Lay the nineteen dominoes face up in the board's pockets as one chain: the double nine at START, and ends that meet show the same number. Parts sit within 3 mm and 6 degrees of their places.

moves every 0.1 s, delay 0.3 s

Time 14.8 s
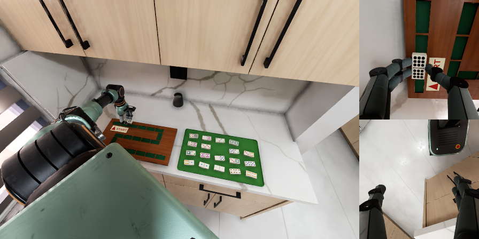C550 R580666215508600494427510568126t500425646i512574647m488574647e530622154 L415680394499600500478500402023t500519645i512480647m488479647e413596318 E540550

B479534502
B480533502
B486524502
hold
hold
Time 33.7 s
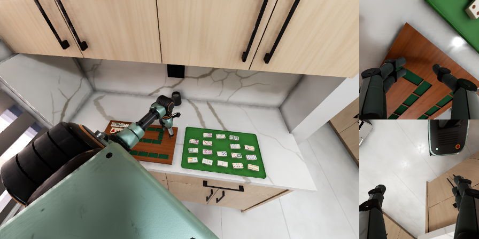C550 R580666214508599493428511568126t500425646i512574647m488574647e532622154 L482683372500600499545499411051t500534646i512467647m488467647e436620305 E540550

B495448428
B495452433
B496457439
B497463447
B498472460
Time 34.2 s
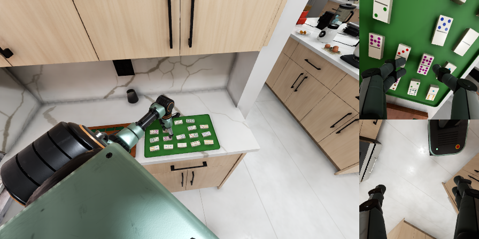C550 R579666214507600494427510568126t500425646i512574647m488574647e528622157 L481682373500600500545500411051t500534646i512467647m488467647e433620307 E540550

B499482474
B500492488
hold
hold
hold
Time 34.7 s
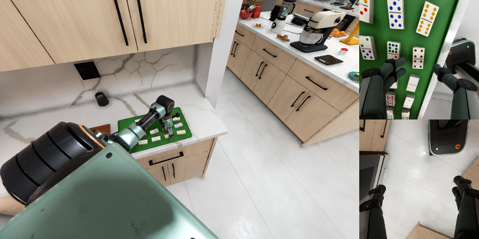C550 R578667215507600494427509568126t500425646i512574647m488574647e528623156 L480682374499600500545500411051t500534646i512467647m488467647e435620308 E540550

hold
hold
hold
hold
hold
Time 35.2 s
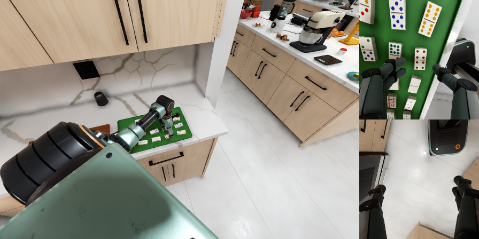C550 R579666214508599493427510568126t500425646i512574647m488574647e530623154 L481682373500600499545500411051t500534646i512467647m488467647e438620306 E540550

hold
L501506500t500494500i500506500m500505500
L502513499
L502515499t500494500m500506500
L501513499t500494500i500506500m500506500
